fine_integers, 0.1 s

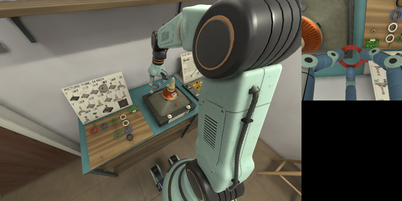R 451 -65 313, 0 9 -100, 47 88 8, 32, tips 0 -23 147, 20 13 147, -23 11 148. Base. Camera 42 175 739, 56 -29 -77, -46 -89 0
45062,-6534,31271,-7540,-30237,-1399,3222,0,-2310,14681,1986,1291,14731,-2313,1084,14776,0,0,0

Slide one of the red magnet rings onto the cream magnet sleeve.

45263,-11495,33154,-7647,-30086,-1790,1779,0,-1211,14232,511,303,13993,-551,309,13995,-2,1,-1
